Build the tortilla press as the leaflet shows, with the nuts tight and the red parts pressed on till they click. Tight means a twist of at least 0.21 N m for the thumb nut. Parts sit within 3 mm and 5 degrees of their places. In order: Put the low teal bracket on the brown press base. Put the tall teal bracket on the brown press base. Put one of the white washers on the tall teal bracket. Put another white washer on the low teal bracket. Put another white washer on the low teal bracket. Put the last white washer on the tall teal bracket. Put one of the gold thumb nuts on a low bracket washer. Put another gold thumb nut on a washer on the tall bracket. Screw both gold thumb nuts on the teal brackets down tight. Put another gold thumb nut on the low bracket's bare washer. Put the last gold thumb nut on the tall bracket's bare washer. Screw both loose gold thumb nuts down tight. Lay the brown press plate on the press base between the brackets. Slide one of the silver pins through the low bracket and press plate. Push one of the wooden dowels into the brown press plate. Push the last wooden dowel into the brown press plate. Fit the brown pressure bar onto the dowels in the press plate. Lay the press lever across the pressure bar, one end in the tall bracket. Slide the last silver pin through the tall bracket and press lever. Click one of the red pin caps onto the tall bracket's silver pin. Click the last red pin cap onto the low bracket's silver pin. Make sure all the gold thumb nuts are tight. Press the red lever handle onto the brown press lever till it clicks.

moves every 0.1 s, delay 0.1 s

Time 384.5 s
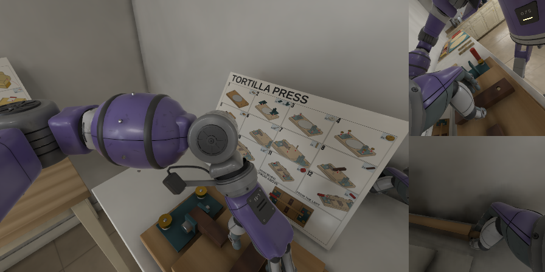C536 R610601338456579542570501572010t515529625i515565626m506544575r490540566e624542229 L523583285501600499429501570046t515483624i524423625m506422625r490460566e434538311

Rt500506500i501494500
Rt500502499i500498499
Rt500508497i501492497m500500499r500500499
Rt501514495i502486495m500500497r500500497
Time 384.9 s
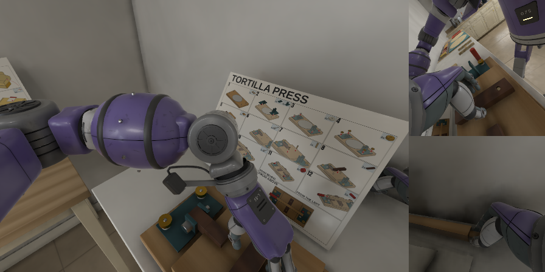C536 R611601338456579543570500572004t515533625i515561626m506544575r490540566e624542229 L523583285501600499429501570046t515483624i524423625m506422625r490460566e434538311

Rt502518494i503482494
Ri503483494m500500497r500500497
Rm500500497r500500497
Rt502518494m500500497
Rm500500497r500500497
hold
Rm500500497r500501497
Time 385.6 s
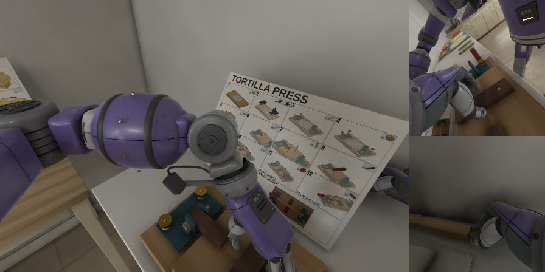C536 R611602338456579542570501572002t515534624i516560625m506544569r490540560e624542229 L523583285501600499429501570046t515483624i524423625m506422625r490460566e434538311

R501499500
R502497499500500499500
R504496496m500500497r500501498
R507495493499500499500
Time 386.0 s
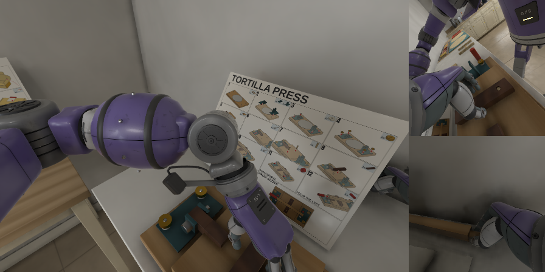C536 R611601338456579542570500572002t515534624i516560625m507544566r490541558e624542228 L523583285501600499429501570046t515483624i524423625m506422625r490460566e434538311

R511494489498500498500
R514493485498500498500m500501498r500502499
R518492482498500498500
R521491480498500498500
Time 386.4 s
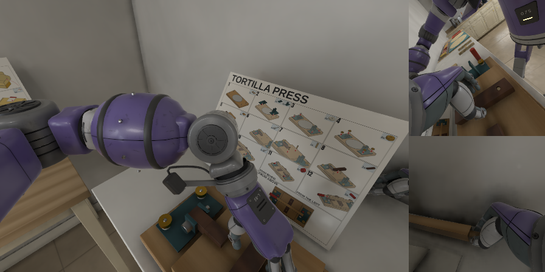C536 R616598333459582541570500571003t515534624i516560625m507545563r490543556e625539224 L523583285501600499429501570046t515483624i524423625m506422625r490460566e434538311

R522493478498500498500
R523494477
R524495476499500499500
R525497475
